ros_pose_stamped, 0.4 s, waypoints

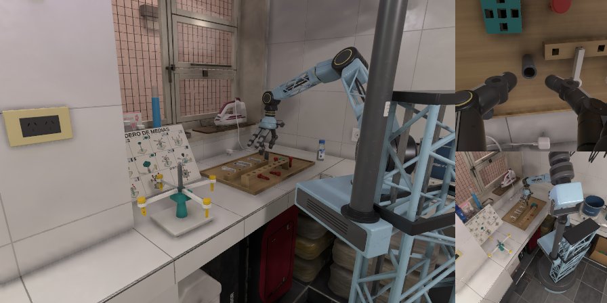R 832 -24 113, -3 7 -100, -35 93 7, 39, tips 0 -32 176, 30 125 157, 0 30 179, -30 124 157. Base. Camera -502 727 503, 90 -34 -27, -35 -94 1
pose: {position: {x: 0.8316, y: -0.0240, z: 0.1132}, orientation: {x: 0.178, y: -0.983, z: -0.036, w: 0.009}}
gripper: {position: 0.0387}
thumb: {thumb_x: 0.0000, thumb_y: -0.0319, thumb_z: 0.1760}
index: {index_x: 0.0303, index_y: 0.1248, index_z: 0.1569}
middle: {middle_x: 0.0000, middle_y: 0.0300, middle_z: 0.1785}
ring: {ring_x: -0.0303, ring_y: 0.1244, ring_z: 0.1573}
base: {forward: 0.0000, left: 0.0000, turn_left: 0.000}

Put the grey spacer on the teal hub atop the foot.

pose: {position: {x: 0.8332, y: -0.0238, z: 0.0866}, orientation: {x: 0.179, y: -0.983, z: -0.032, w: 0.005}}
gripper: {position: 0.0388}
thumb: {thumb_x: 0.0000, thumb_y: -0.0310, thumb_z: 0.1760}
index: {index_x: 0.0303, index_y: 0.1250, index_z: 0.1571}
middle: {middle_x: 0.0000, middle_y: 0.0286, middle_z: 0.1785}
ring: {ring_x: -0.0303, ring_y: 0.1243, ring_z: 0.1574}
